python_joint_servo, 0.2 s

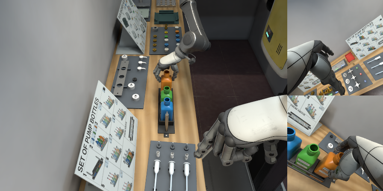R joints 68 51 -109 131 14 -78 118, 506 -127 991, 0 -1 -100, 100 -1 0, 47, tips 13 18 134, 26 82 135, 7 82 135, -11 46 60. L joints -12 83 54 126 91 -96 28, 414 538 1389, 0 0 -100, -100 0 0, 74, tips 9 10 133, 16 -112 134, 6 -47 80, -11 -44 72. Torso joints 901. Base. Camera 550 769 1760, 6 -71 -70, -100 -4 -4
right.servo_j([1.185, 0.886, -1.902, 2.281, 0.249, -1.364, 2.056])
right.gripper.move(0.047)
right.move_thumb(0.013, 0.018, 0.134)
right.move_index(0.026, 0.082, 0.135)
right.move_middle(0.007, 0.082, 0.135)
right.move_ring(-0.011, 0.046, 0.060)
left.servo_j([-0.215, 1.446, 0.945, 2.205, 1.595, -1.669, 0.494])
left.gripper.move(0.074)
left.move_thumb(0.009, 0.010, 0.133)
left.move_index(0.016, -0.112, 0.134)
left.move_middle(0.006, -0.047, 0.080)
left.move_ring(-0.011, -0.044, 0.072)
torso.move(0.901)
base.move(0.000, 0.000, 0.000)

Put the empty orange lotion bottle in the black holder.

right.servo_j([1.173, 0.882, -1.904, 2.270, 0.237, -1.360, 2.057])
right.gripper.move(0.033)
right.move_thumb(0.012, 0.041, 0.129)
right.move_index(0.025, 0.071, 0.133)
right.move_middle(0.007, 0.071, 0.132)
left.move_index(0.017, -0.113, 0.135)
left.move_middle(0.006, -0.047, 0.081)
